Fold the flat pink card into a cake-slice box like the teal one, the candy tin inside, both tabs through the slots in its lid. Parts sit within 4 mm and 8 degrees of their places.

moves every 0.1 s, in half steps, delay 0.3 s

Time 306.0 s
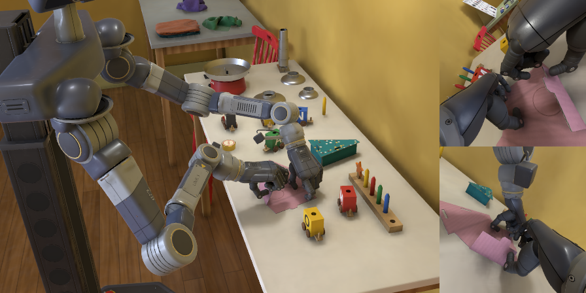C529 R524705550541591507589458516017t517524606i517569607m506544574r490540566l479539560e460679465 L543714557501600499458502591025t519481606i516425608m506457574r490460566l479461560e470668625

R498500499499500504500
R484488497498500511500
R473488495497500516500 Lt501500501
R467494495498500517500
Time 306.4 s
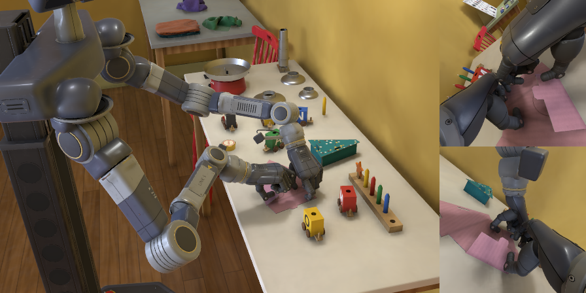C529 R527707550540591507590459516017t517524606i517569607m506544574r490540566l479539560e462678466 L543714557501600499458502591025t519481606i516425607m506457574r490460566l479461560e470668625

R466500494497500519500
R467502493496498517500 L496516499
R475496492497492513500e506490487 L489516498
R485488490498486509500 L481516494e493504508
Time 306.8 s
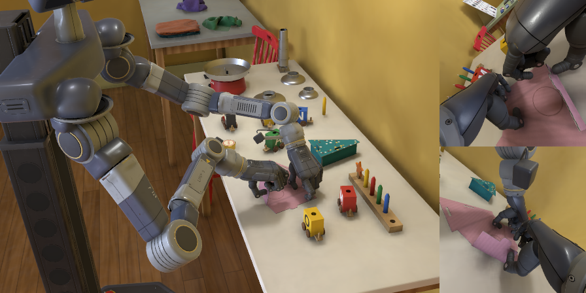C529 R521705549530595506594470516017t517524606i517569607m506544574r490540566l479539560e463678466 L543714557501600499458502591025t519481606i516425608m506457574r490460566l479461560e470668625

R486480485496478510500 L468516491i499494503
R483474483495470512500 L461516490
R482472482495468512500 L460516492t498499500i500501500
R482472482495468512500 L461516493t497494499i501509498m500500498r500500498l500500498
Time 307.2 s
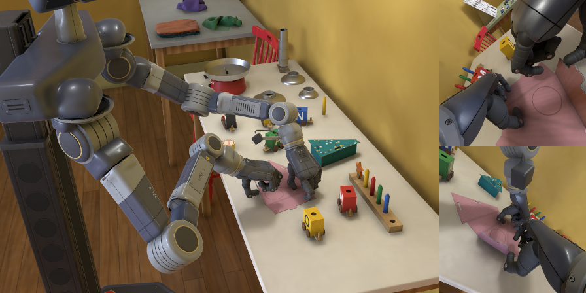C529 R516704547520598505595479524017t517524606i517569607m506544574r490540566l479539560e463676463 L541714557501600499458502591026t519480606i516423608m506457574r490460566l479461560e469668626

R486476483495468512500e510454461 L467516495t498488497i502515496m500500497r500500497
R492482485495468512500e512452465 L474514496t501486496i503516495m500500497l501500497
R497490485494468510500 L483506496t503491498i501509498m500500497r500500497
R503494484492468509500 L491496498t502510503i499491503m500500502r500500502l500500502
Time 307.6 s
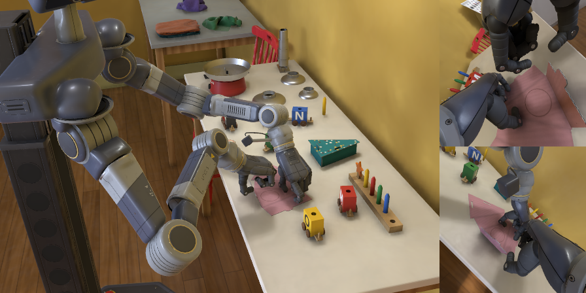C529 R512698543510599505587489547017t517524606i517569607m506544574r490540566l479539560e464669454 L534714555501600499458501591022t515478605i517426606m506457573r490460565l479461559e466671628

R507496485491468508500 L495482503t501516504m500500502r500500502l500500502
R506498487491468508500 L494470513500504500500t500516503i498490503
R505498488492466509500 L488470529500510500500t500505501m500500502r500500502l500500501
R508498488492466509500 L482476542500514500500t499499500
